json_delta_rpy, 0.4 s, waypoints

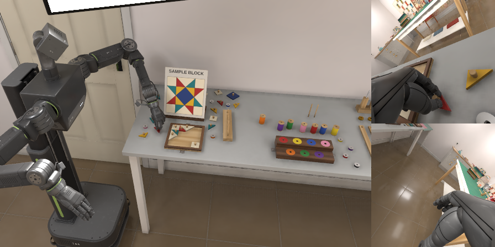R 356 -522 220, 0 0 -100, 98 -21 0, 81, tips 13 -10 103, 18 89 104, 3 90 105, -11 90 102, -24 88 86. L 472 172 28, 1 0 -100, -65 76 -1, 4, tips 13 -31 105, 20 -46 106, 5 -49 105, -8 -34 51, -18 -33 47. Base. Camera 845 -1132 1200, -12 75 -65, 99 15 -1

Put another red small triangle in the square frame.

{"right": {"position": {"x": -0.2, "y": -0.1, "z": 0.0}, "thumb": {"thumb_x": -0.1, "thumb_y": 0.0, "thumb_z": 0.0}}, "left": {"position": {"x": 21.6, "y": -10.7, "z": 45.1}, "rotation": {"roll": 0.0, "pitch": 0.0, "yaw": 0.5}, "grip": 0.00, "thumb": {"thumb_x": 0.7, "thumb_y": -7.9, "thumb_z": -2.4}, "index": {"index_x": -1.1, "index_y": 3.9, "index_z": -1.2}, "middle": {"middle_x": -0.2, "middle_y": 4.4, "middle_z": -2.1}, "ring": {"ring_x": -0.1, "ring_y": -0.1, "ring_z": -1.2}, "little": {"little_x": -0.3, "little_y": -1.0, "little_z": -2.1}}, "base": {"forward": 0.0, "left": 0.1, "turn_left": 0.0}}
